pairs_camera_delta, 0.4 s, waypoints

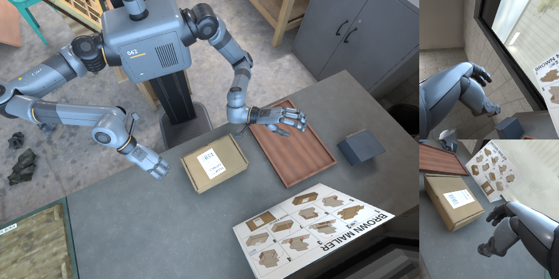R -192 89 733, 8 38 92, 80 53 -28, 60, tips 17 9 123, 27 85 125, 6 85 124, -16 85 121. L 301 -32 702, 87 46 18, -34 29 89, 59, tips 17 -9 124, 27 -84 124, 6 -85 125, -16 -85 121. Base. Camera 1690, -7 -38 -92

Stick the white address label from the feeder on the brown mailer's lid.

R: position x=-1 y=+0 z=+0 grip=+1 thumb thumb_x=+0 thumb_y=+0 thumb_z=+0 index index_x=+0 index_y=+0 index_z=+0 middle middle_x=+0 middle_y=+0 middle_z=+0 ring ring_x=+0 ring_y=+0 ring_z=+0 | L: position x=-1 y=+0 z=+0 rotation rx=+0.0 ry=+0.3 rz=+0.6 grip=+1 thumb thumb_x=+0 thumb_y=+0 thumb_z=+0 index index_x=+0 index_y=+0 index_z=+0 middle middle_x=+0 middle_y=+0 middle_z=+0 ring ring_x=+0 ring_y=+0 ring_z=+0 | base forward=+0 left=+0 turn_left=+0.1
